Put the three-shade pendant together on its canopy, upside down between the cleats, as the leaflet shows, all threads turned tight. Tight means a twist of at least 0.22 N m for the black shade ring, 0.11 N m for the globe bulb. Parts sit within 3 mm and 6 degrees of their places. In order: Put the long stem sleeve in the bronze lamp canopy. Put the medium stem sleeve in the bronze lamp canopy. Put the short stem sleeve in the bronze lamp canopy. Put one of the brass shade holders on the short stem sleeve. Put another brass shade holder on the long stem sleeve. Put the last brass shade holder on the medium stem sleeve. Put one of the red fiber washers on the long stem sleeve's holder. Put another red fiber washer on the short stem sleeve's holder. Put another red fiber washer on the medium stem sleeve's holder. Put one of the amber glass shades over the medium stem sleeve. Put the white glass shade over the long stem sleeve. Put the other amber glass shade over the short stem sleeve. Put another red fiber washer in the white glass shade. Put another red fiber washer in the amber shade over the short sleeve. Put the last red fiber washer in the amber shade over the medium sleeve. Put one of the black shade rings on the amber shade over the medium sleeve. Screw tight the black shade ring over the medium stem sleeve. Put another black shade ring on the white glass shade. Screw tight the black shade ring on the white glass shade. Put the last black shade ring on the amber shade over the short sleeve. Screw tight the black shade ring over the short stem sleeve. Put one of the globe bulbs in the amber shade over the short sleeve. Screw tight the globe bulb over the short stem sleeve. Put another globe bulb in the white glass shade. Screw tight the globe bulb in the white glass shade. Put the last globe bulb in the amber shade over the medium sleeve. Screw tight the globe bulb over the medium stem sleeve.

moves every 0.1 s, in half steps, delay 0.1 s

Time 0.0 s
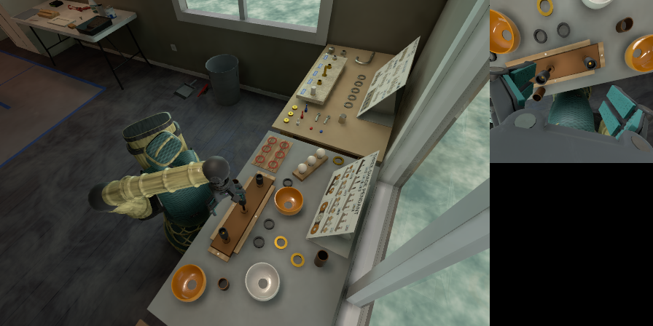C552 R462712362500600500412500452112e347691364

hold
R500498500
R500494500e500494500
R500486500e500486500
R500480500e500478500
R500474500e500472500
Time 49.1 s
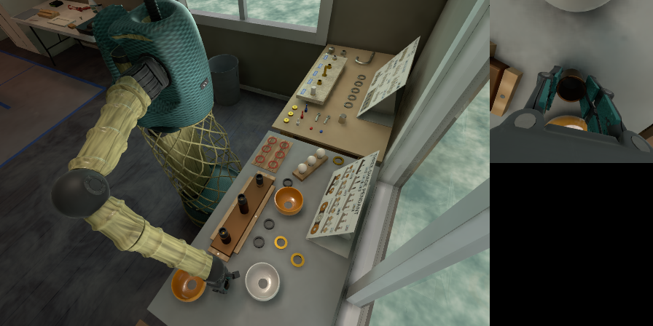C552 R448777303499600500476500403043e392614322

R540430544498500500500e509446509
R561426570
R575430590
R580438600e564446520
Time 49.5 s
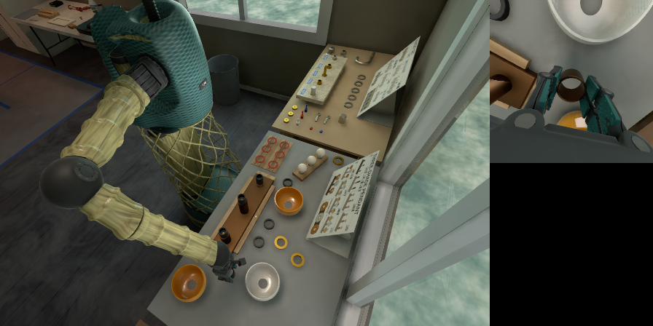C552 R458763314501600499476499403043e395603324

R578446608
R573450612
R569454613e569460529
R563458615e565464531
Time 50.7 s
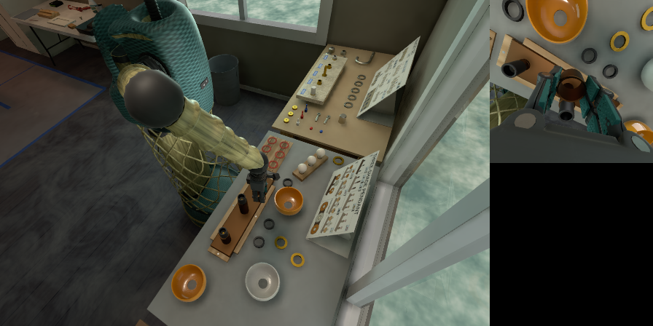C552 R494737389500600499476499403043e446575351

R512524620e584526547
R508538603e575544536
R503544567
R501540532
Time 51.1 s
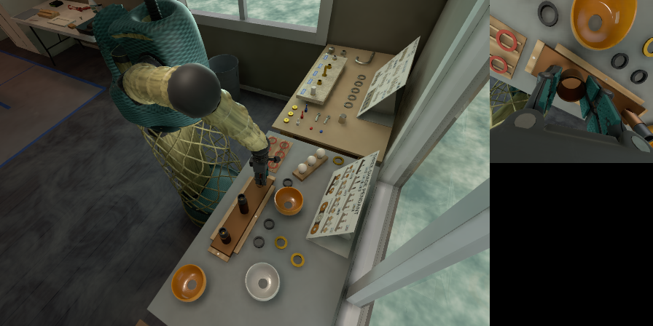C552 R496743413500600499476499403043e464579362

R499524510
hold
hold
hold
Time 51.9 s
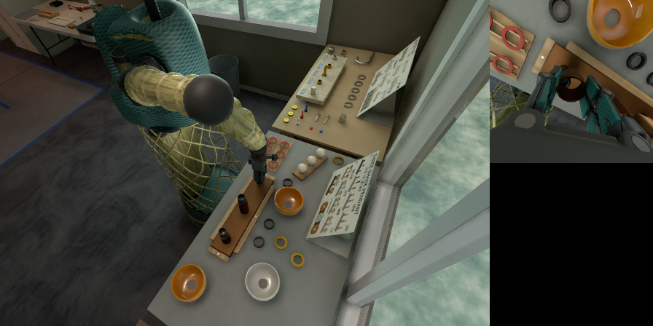C552 R494749420500600499476499403043e471587363

R492508521
R495514508
R500518502
R502522500
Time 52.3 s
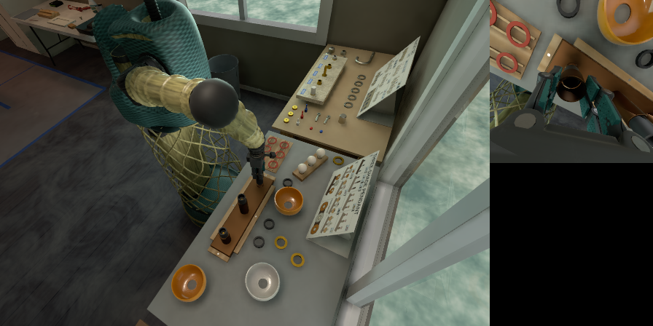C552 R492751424500600499476499403043e473591364

R500532500
R500540500
R500546500
R500550502
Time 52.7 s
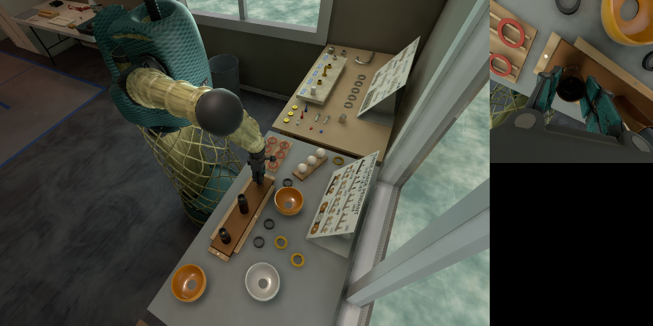C552 R492758424500600499476499403043e475597363

R502548502
R502542502
R502530500
R502520502
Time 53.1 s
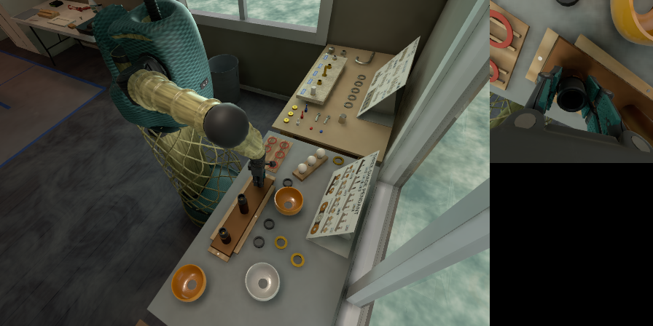C552 R492768424500600499476499403043e478607363

R502510502
hold
hold
R502500500500500500519
hold
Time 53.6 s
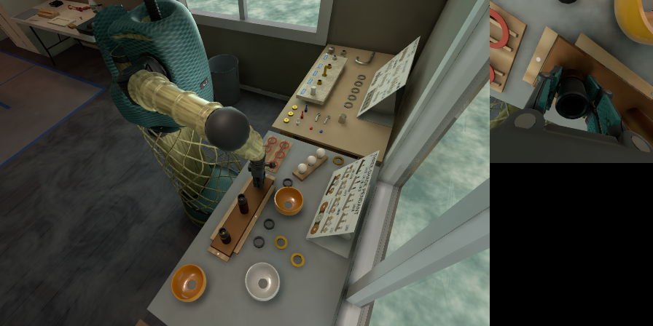C552 R492770424500600499476499403043e478610362

hold
R500498502
R500484502
R500458500
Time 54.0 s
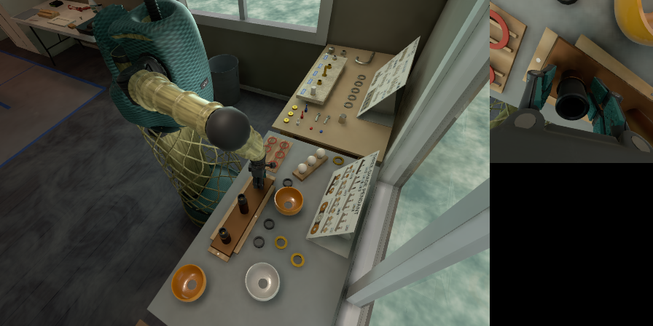C552 R492770424500600499476499403062e478610362

R506426503
R515398508
R535388514500498500518
R558398520
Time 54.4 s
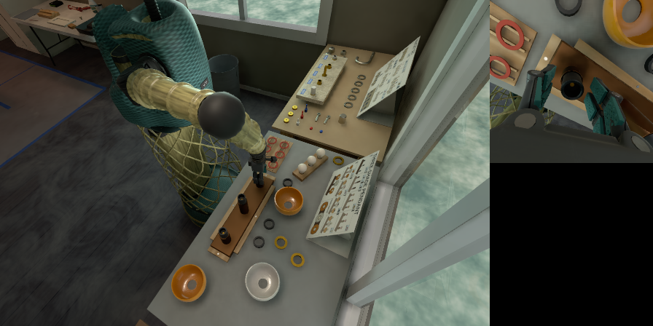C552 R494756424501600499476500403062e475596364

R584428528500496502500e513432552
R609464535500494502500e530480545
R625490541502492500500e542514542
R627504541502490500500e547534537
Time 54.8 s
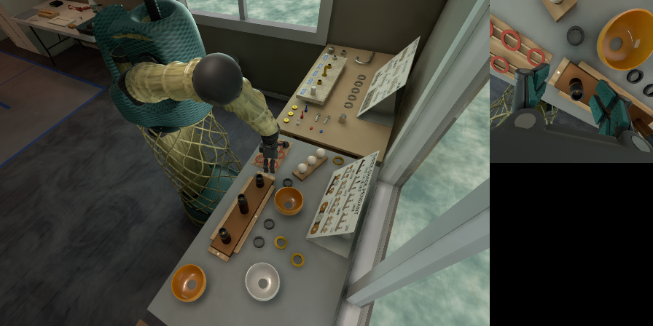C552 R511740430500600499479499402080e478581374

R628508543500490500500e547548533
R626510543500490498500e547556533
R624514543500490498500e547560535
R627514541500488498500e546562539
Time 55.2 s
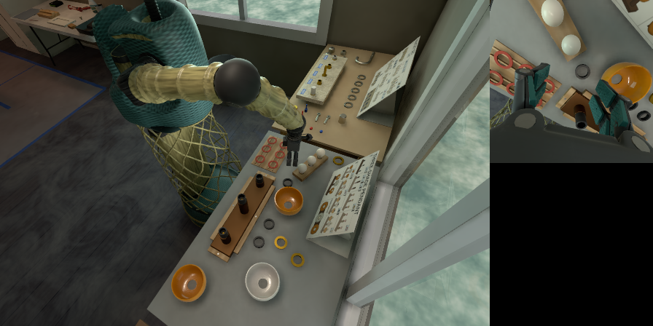C552 R538742439500600500486500401080e488591382

R627516541500488498500e546568543
R627518541500490498500e547574549
R627524541500490498500e547576557
R625528541500490498500e546580565
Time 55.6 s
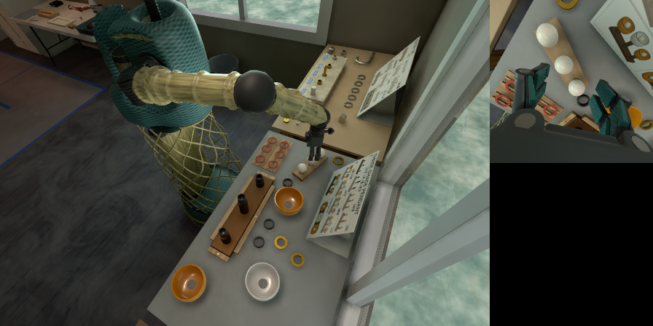C552 R565745448499600500494500400080e498606391

R621538540500492496500e542590566
R619548538498494496500e539600576
R603562532498496498500
R584574526498496498500
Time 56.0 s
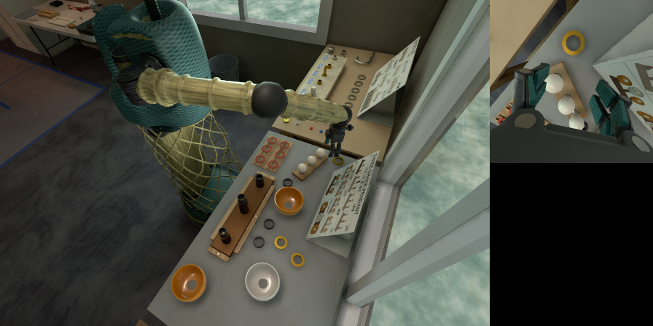C552 R591752456499600501500501400080e507626406

R557574518498498496500
R529562509
R510540499
R500518496
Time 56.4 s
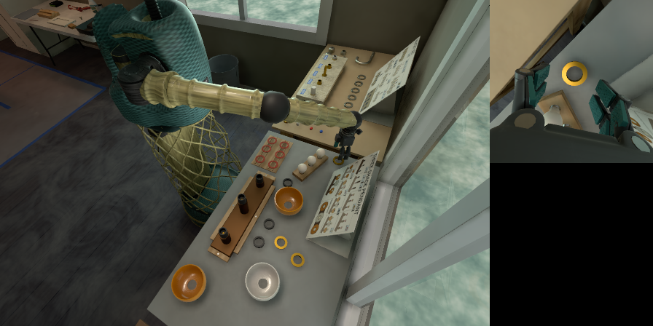C552 R604767461499600501502501400080e511645421

hold
hold
hold
hold
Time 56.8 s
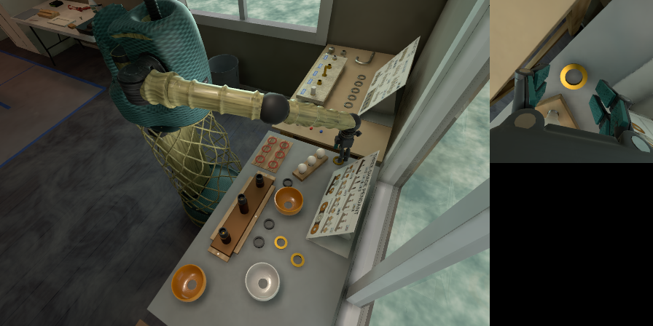C552 R605769460500600500502500400080e511647421

hold
R500500498
hold
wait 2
R498516498e498520498
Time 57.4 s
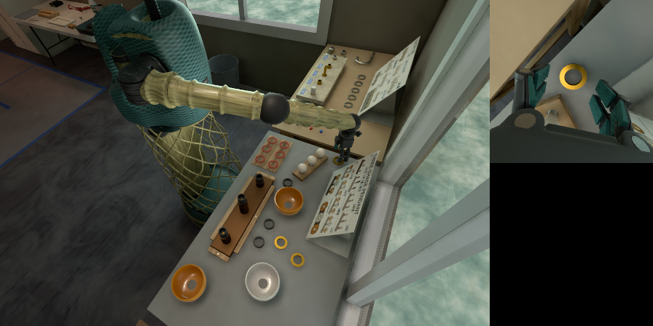C552 R605769460500600500502500400080e511647421

R496532496
R496546496
R498544496500500500500
R496540498
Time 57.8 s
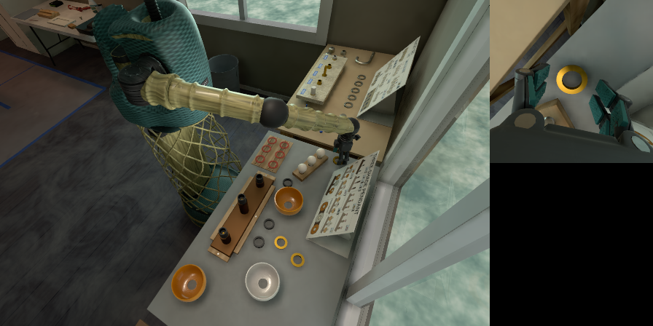C552 R604776459500600500502500400080e510652422

R498528500
R500514500
R500504500500500500471
hold
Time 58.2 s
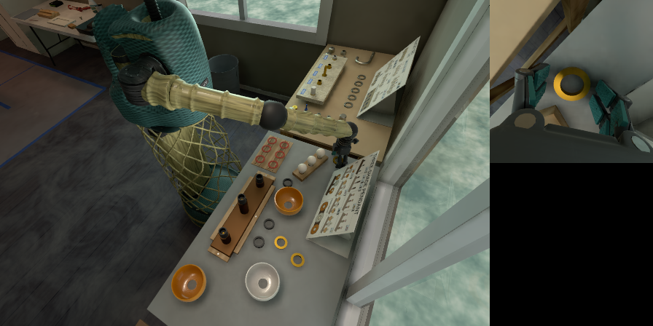C552 R604782459500600500502500400080e510657424

hold
hold
hold
hold
R498474500
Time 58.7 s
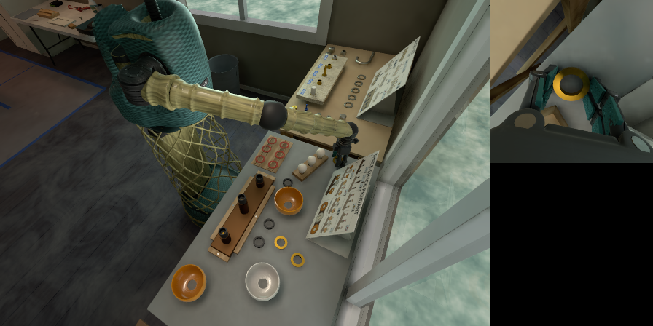C552 R604781459500600500502500400058e510657424

R496446500500500500490
R488412495e501422454
R473392493e494396439
R451386483
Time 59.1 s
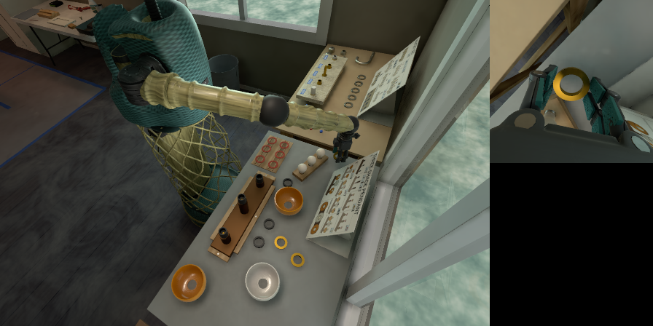C552 R602768458501600500502500400058e510647419

R428398477e478380423
R408420473e466394418
R393440467e460400422
R383458462e457414427
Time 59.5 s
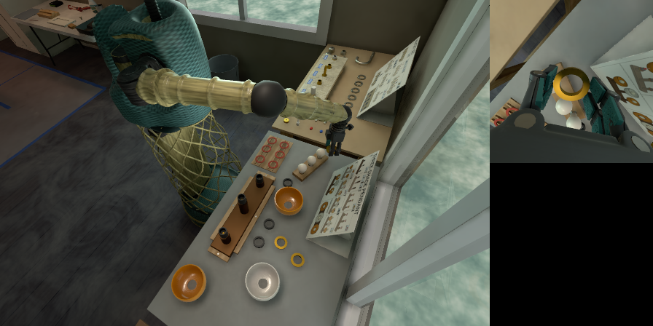C552 R586749453501600500502500400058e506621403

R379470462e454424433
R377480462500500502500e454430441
R377484462e453434447
R375488461e453444449
